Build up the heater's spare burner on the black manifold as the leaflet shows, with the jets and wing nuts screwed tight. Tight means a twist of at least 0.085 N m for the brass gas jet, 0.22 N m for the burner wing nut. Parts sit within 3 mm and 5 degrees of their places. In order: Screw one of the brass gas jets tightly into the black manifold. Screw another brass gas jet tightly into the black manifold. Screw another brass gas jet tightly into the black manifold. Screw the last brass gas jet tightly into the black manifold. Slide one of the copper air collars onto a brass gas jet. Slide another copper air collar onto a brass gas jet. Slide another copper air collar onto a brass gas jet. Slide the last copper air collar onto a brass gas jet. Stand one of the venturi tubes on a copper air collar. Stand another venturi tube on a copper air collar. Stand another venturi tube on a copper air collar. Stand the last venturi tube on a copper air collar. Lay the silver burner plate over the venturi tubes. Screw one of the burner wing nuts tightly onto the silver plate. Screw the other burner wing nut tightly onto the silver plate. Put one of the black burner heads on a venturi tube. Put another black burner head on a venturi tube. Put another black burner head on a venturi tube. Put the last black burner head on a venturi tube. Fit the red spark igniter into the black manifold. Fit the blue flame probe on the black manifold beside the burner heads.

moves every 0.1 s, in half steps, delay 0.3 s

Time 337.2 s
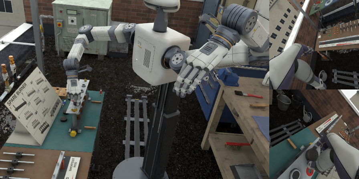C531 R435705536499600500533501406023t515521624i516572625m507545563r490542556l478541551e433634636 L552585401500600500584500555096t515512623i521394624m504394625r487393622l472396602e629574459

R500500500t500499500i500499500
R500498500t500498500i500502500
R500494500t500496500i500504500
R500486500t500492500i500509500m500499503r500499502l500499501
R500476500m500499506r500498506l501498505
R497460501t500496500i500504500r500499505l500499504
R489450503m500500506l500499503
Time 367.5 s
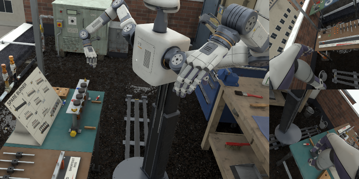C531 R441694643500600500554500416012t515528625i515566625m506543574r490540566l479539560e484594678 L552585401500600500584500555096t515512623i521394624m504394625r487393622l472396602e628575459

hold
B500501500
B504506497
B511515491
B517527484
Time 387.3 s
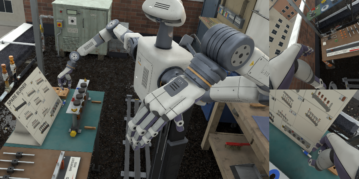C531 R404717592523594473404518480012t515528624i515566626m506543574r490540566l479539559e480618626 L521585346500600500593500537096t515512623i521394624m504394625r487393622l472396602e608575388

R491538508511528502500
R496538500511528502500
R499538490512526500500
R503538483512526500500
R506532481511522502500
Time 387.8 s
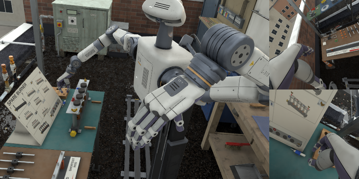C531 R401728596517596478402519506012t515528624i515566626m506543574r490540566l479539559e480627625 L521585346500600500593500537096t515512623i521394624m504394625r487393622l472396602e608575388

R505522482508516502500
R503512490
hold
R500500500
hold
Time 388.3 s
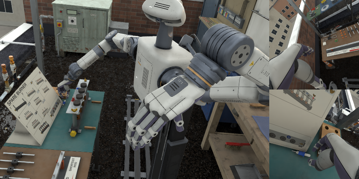C531 R402736592513598483405517525012t515528624i515566626m506543574r490540566l479539559e480635623 L521585346500600500593500537096t515512623i521394624m504394625r487393622l472396602e608575388

Rt500501500i500498500
R498506499t500505499i500494498m500500499r500500499
R499512497t500503500i500497500m500501500r499500500
R499518497t500503499i500496499m500500499
R498520499t500506498i501493498m500500498r500501498l500500498
R498520499t500501500i500499500m500500501r501500500l500501500
R500518500t500503500i500497500m500500499r500500499l500500499
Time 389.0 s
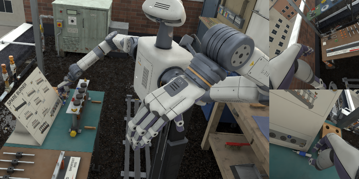C531 R402737592513598483405517525007t515531624i515562625m506543574r490540566l479539559e480637622 L521585346500600500593500537096t515512623i521394624m504394625r487393622l472396602e608575388

R500514500t501506499i501494499m500500497r500500497l500500498
R500510500t500497501i500504501m500500501r500500501l500500501
Ri499506501
R500502500t500494501i499507501m500500502r500500502
Rt499498501m500500501r500500501
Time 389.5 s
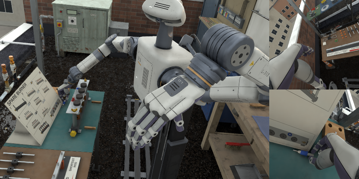C531 R401742592513598483405517525000t515536623i516557624m507544572r490540564l479539558e480641621 L521585346500600500593500537096t515512623i521394624m504394625r487393622l472396602e608575388

Rt500499500
hold
R499502497
Ri499502501
R500502496
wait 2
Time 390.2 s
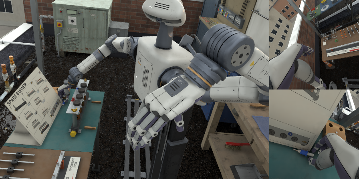C531 R401742592513598483405517525007t515530624i516562625m507544574r490540566l478539560e480642621 L521585346500600500593500537096t515512623i521394624m504394625r487393622l472396602e608575388

hold
Rt500504500i501495500
hold
Rt500504500i501494500
R500502500t500504500i501494500
Ri501494500
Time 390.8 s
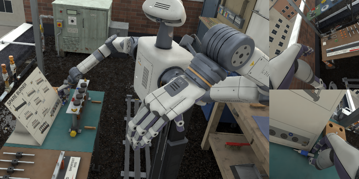C531 R401742591513598483405517525005t515532624i516560626m507544574r490540566l478539560e480642621 L522585346500600500593500537096t515512623i521394624m504394625r487393622l472396602e608575388

Rt500501500i500497499
Rt501506498i501493497m500500499r500500499l500500499
Rt501512496i502489495m500500497r500500497l501500497
Rt501515495i502487495
Ri502487495m500500497r500500497l501500497
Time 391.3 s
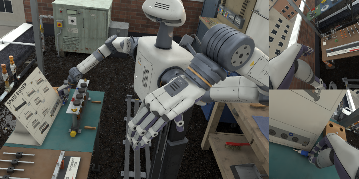C531 R401742591513598483405517525000t515534625i516555626m507544574r490540566l478539560e480642621 L521585346500600500593500537096t515512623i521394624m504394625r487393622l472396602e608575388

R500496500t502515495m500500497r500500497
R500492500i502486495m500500497r500500497l500500498
R502484501t502514495m500500497r500500497l500500498
R503476502
R502472504m500500497r500501497l500501498
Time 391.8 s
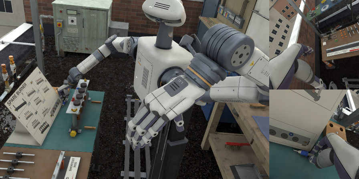C531 R401742591513598483405517525000t515536624i517554625m507544570r490540562l479540556e480642621 L521585346500600500593500537096t515512623i521394624m504394625r487393622l472396602e608575388

R500470504
R500478504m500500497l500501498
R501488503m500500497r499501499
hold
Rm500501498r499501499l500501499
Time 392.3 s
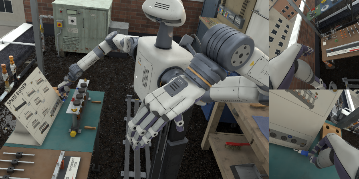C531 R402736592513598483405517525000t515536624i516554626m507544566r491541558l479541553e480636623 L521585346500600500593500537096t515512623i521394624m504394625r487393622l472396602e608575388

hold
R505494512503500499500
R512484532507504500500r500502499
R522474559510508499500
R529472581514510496500
R536478599517510494500
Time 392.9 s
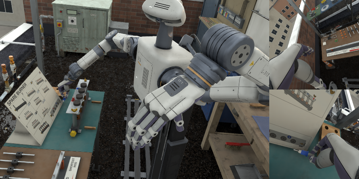C531 R402734593513598484405517525000t515536624i516554626m507545562r490542556l478542551e480634623 L521585346500600500593500537096t515512623i521394624m504394625r487393622l472396602e608575388

R541490605517510491500
R552500599517508491500
R567502589517508494500
R585502572518506497500
R599502552519502499500
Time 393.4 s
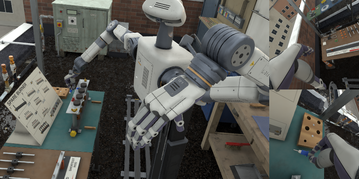C531 R410729614516599495408517535000t515536624i516554626m507545562r490543556l478542551e480618626 L522585346500600500593500537096t515512623i521394624m504394625r487393622l472396602e608575388

R608506529518500501500
R611510504516498504500
R605514473513494505500
R587516444513492505500
R569518431511494504500
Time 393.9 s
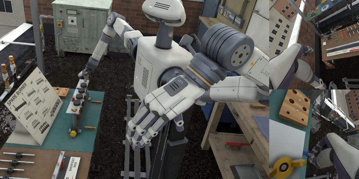C531 R433730632519598510410513541000t515536624i516554626m507545562r490543556l478542551e481605625 L521585346500600500593500537096t515512623i521394624m504394625r487393622l472396602e608575388

R546514436510496503500
R525514457506498501500
R510520483
R503524499
R500522504
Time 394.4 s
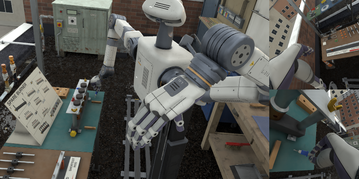C531 R454734620513597522407504538000t515536624i516554626m507545562r490543556l478542551e482608626 L521585346500600500593500537096t515512623i521394624m504394625r487393622l472396602e608575388

R501520503
R501518503
R501516503
R501514503
R499510502
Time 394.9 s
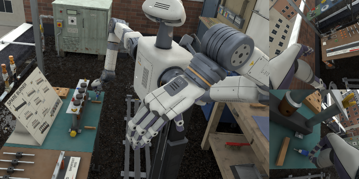C531 R455739618513596523407504537000t515536624i516554626m507545562r490543556l478542551e482615627 L521585346500600500593500537096t515512623i521394624m504394625r487393622l472396602e608575388

R500508500
R500506500
hold
hold
Rt502510497i502490496
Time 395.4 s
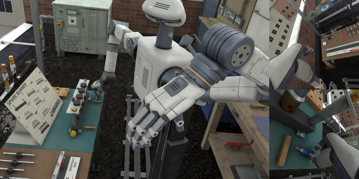C531 R456742619513596523407504537000t515536624i516554626m507545562r490543556l478542551e482618627 L521585346500600500593500537096t515512623i521394624m504394625r487393622l472396602e608575388

Rt501503499i501496499
Rt500499500i500501500
Rt500497500i499503500
Rt500496500i499505500
Rt500489500i498515499m500499505r500498504l501498502
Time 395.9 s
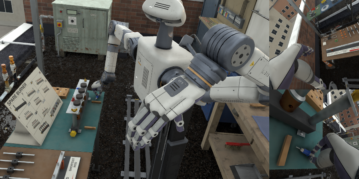C531 R456742619513596523407504537000t515535624i516555626m507545562r490543556l478542551e482618627 L521585346500600500593500537096t515512623i521394624m504394625r487393622l472396602e608575388

Rt501491500i499516499m500499504r500499503l501497503
Rt500496500i499515499m500499507r500498507l501498506
Ri500503500m500500504r500499504
Ri500497501m499500506r500500504l500500503
Rt500501500i500495501m499500505r500500502l500500502
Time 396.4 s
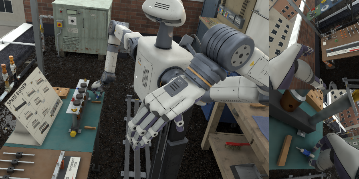C531 R456742619513596523407504537015t515525624i515567625m507544566r490542558l479540553e482618627 L521585346500600500593500537096t515512623i521394624m504394625r487393622l472396602e608575388

Ri500496500m500500503r500500502l500500502
R500498500i500496500m500500502
R499488497502500501500r500500501
R499478495504498500500i500499500r500499501
R499482490511496497500
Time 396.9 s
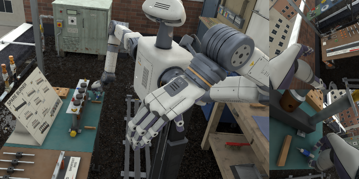C531 R456742619513596523407504537016t515526624i515569626m506543573r490541564l478539558e482618627 L521585346500600500593500537096t515512623i521394624m504394625r487393622l472396602e608575388

R499492490518496497500
R496500486525494496500
R497502485531492495500
R497502482536490493500
R497502482536490493500
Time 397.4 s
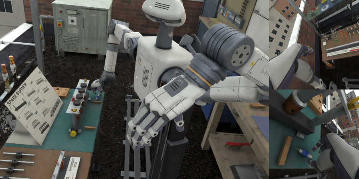C531 R455739617514594531407502536014t515526624i515567626m506543574r490540566l478539559e482617627 L521585346500600500593500537096t515512623i521394624m504394625r487393622l472396602e608575388

R498502483536490493500
R498502483536490493500
R497502482536490493500
R497502485535490495500
R499502486531492495500
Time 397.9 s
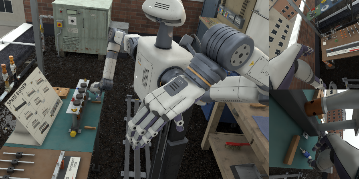C531 R455739614515580558404498528014t515526624i515567626m506543574r490540566l478539559e483632625 L521585346500600500593500537096t515512623i521394624m504394625r487393622l472396602e608575388

R500502488525494496500
hold
hold
R500500500500500500500
R500500500
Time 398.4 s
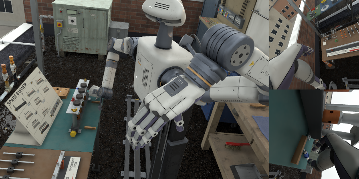C531 R454738611513559580402496519014t515526624i515567626m506543574r490540566l478539559e483646620 L521585346500600500593500537096t515512623i521394624m504394625r487393622l472396602e608575388

R498502499i500499500
R498508499t501505499i501494499m500500499
R500516500t501500500i500499500m500501500
R500520500t500504499i500495499m500500499
R500520500t499499500i499502500m500500501e495512493
R500516500
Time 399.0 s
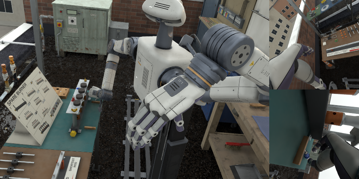C531 R454739611513557581402496519011t515528624i516564625m506543574r490540566l478539559e483648620 L521585346500600500593500537096t515512623i521394624m504394625r487393622l472396602e608575388

R500512500t500498501
R500508500t500499501
hold
hold
Rt502500500
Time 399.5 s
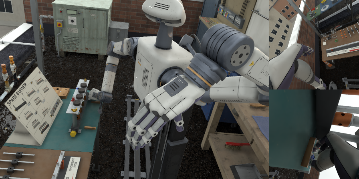C531 R454744611513557581402496519012t514527624i515566625m506543575r490540566l478539559e483651618 L521585346500600500593500537096t515512623i521394624m504394625r487393622l472396602e608575388

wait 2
Rt501505500i500496500
hold
Rt501505500i500496500
Rt501505500i500496500
Rt501505500i500496500
Rt501505500i500495500
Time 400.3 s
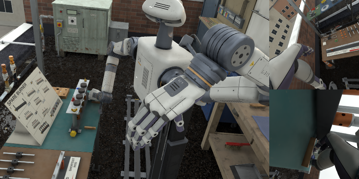C531 R454744611513557581402496519008t514530624i515563625m506543575r490540566l478539559e483651618 L521585346500600500593500537096t515512623i521394624m504394625r487393622l472396602e608575388

Rt501501500i500499500
Rt502505498i501495498m500500499
Rt502508497i501492497m500500497r500500497l501500497
Rt502506498i501496498
R502488501499500497500i501496499m500500497r500500497
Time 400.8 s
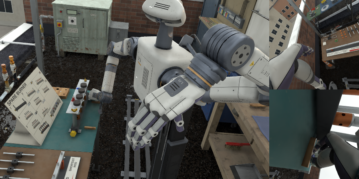C531 R454744611513557581402496519003t514534625i516560626m506543575r490540566l478539559e483651618 L521585346500600500593500537096t515512623i521394624m504394625r487393622l472396602e608575388

R506468501497498494500m500500497r500500497l500501498
R512448503491498488500m500500497r500501498
R520434505483498477500
R527426506480498470500t500505499m500500497r500501499l500501499
R529424505479496467500t500506499i500494499
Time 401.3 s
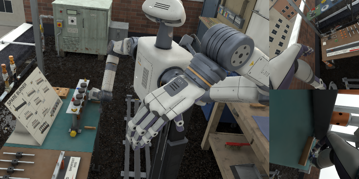C531 R454741611514558580402498518002t515535624i516559625m506544571r490540562l479539556e482648619 L521585346500600500593500537096t515512623i521394624m504394625r487393622l472396602e608575388

R529422505480496466500t500507498i500493498r500501498l500500499
R528416507483496465500t501508498i501492498m500501498l500500498
R527412509484496463500t501509497i501491497m500501498r500501498
R525410509485496462500t502511497i502490497m500500497r500501498l500501498
R518408508487496463500i502489496m500500498r500501498
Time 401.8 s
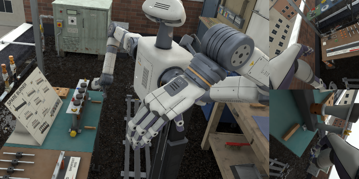C531 R462722612527565571404526513002t514535624i516559626m506544567r490541560l478541554e482619626 L521585346500600500593500537096t515512623i521394624m504394625r487393622l472396602e608575388

R511410504488494465500m500500498
R504412500489492464500r499501499e532400472
R498416496489490464500t501512496l500500499
R486422488487490463500
R474432478486488464500
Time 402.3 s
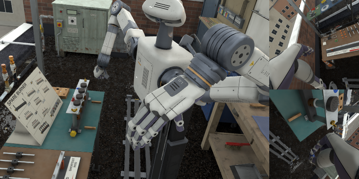C531 R468699614545562565418557504001t515535624i516558625m507545564r490543557l478542552e487585623 L521585346500600500593500537096t515512623i521394624m504394625r487393622l472396602e608575388

R461440468485484466500
R448454458482482471500
R441468450477480475500
R436480447473480480500
R437490450471480483500t501507498i501492498r500500499
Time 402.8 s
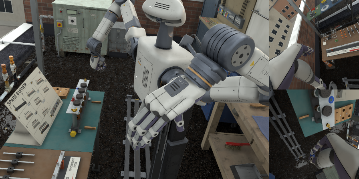C531 R464679609556553564440579487001t514535624i516558625m507545563r489543556l478542551e491570617 L522585346500600500593500537096t515512623i521394624m504394625r487393622l472396602e608575388

R441498454469482489500t501504499i500495499m500500501r500499500l501500501
R448506461467484493500m500500502r500499502l501499502
R455510465464484495500i501495498m500500503
R461512471464486495500r500499502l501499502
R466512476463488497500
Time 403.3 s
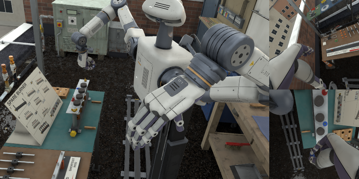C531 R447674596554559560458581458002t514535624i516559626m507545563r490543556l478542551e484582621 L521585346500600500593500537096t515512623i521394624m504394625r487393622l472396602e608575388

R470514480463488497500
R473516482464488495500
R476518486464490495500
R477518487462492494500
R481518489463492492500
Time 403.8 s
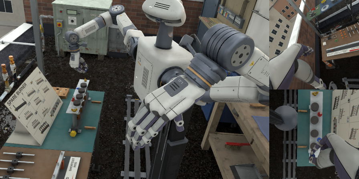C531 R437677588550575544468563429002t514535624i516559625m507545566r490542559l479540553e482596625 L521585346500600500593500537096t515512623i521394624m504394625r487393622l472396602e608575388

R484520491464492491500
R483520493464492491500
R485520494464492491500
R487520495463494488500
R488520497464494486500
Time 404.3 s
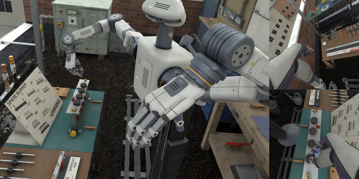C531 R432682583552583522478537410002t514535624i516559625m507545566r490542559l479540553e480610626 L521585346500600500593500537096t515512623i521394624m504394625r487393622l472396602e608575388

R489522498466494487500
R489524498467494486500
R490532497475494488500
R492546493486496492500t501506498i500494498
R496542495t501505499i500495499
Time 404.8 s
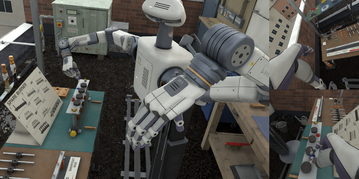C531 R428688581560580497486507401002t514535624i516559625m507545566r490542559l479540553e476630623 L521585346500600500593500537096t515512623i521394624m504394625r487393622l472396602e608575388

R499520497
R500504500
R500500500500500500500m500499501
R500500500
hold
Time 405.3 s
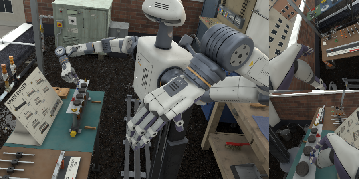C531 R427696580565575489489495401002t514535624i516559626m507545566r490542559l479540553e473642617 L521585346500600500593500537096t515512623i521394624m504394625r487393622l472396602e608575388

R500504500
R501508498
R501512498
R501512498
R500510500
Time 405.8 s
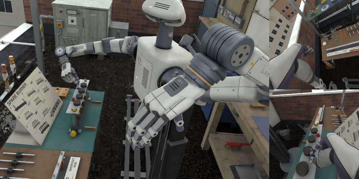C531 R427696580565575489489495401002t514534625i516559626m507544567r490542559l479540553e473643617 L521585346500600500593500537096t515512623i521394624m504394625r487393622l472396602e608575388

R500508500
R500506500
hold
hold
hold
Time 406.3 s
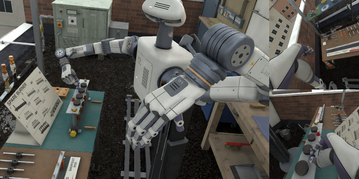C531 R427699580565575489489495401002t514534625i516559626m507544567r490542559l479540553e472644616 L521585346500600500593500537096t515512623i521394624m504394625r487393622l472396602e608575388

hold
R500502500
R502506501
R502510501
R500510500
R500510500
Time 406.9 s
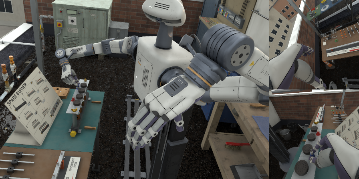C531 R427700580565575489489495401002t514534625i516559626m507544567r490542559l479540553e472644616 L521585346500600500593500537096t515512623i521394624m504394625r487393622l472396602e608575388

R500510500
R500510500
R500508500
R500508500
R500510500
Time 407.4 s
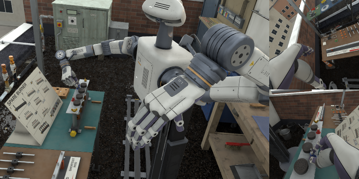C531 R427702580565575489489495401002t514534625i516559626m507544567r490542559l479540553e472646615 L521585346500600500593500537096t515512623i521394624m504394625r487393622l472396602e608575388

R500508500
hold
Rt499505498i501494498
Rt499507498i501492497m500501499
Rt500508498m500501498r500500499l500501499
Rt500504499i501496499m500500499
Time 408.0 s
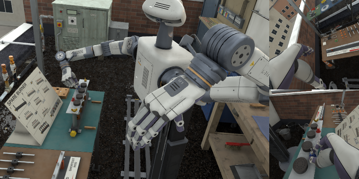C531 R427704580565575489489495401002t514535624i516558625m507544566r490542559l479540553e472647614 L521585346500600500593500537096t515512623i521394624m504394625r487393622l472396602e608575388

Rt501500500i500500501m500499501r500500501l500500501
R500498500t500498500i499503500r500500501l500499501
R500496500t500496500i499504500
R500484500t500493500i499507499m500500502r500499501l500500501
R500464500r500498503l501499503
R500440500t500497500i500503500m500500502r500499505l501499504
R500420500m500500502l501499504
R500410500r500500502l500500502
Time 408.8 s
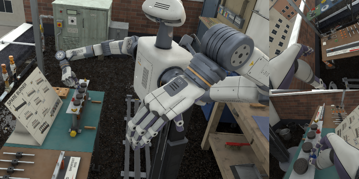C531 R427702580565575489489495401010t515529625i515565625m507543568r490541560l478540554e472646615 L521585346500600500593500537096t515512623i521394624m504394625r487393622l472396602e608575388

R500412500m499500502r500500502l500500502
R500422500m499500502
R500438500m500500502
R500460500m500500502
R500484500m500500502
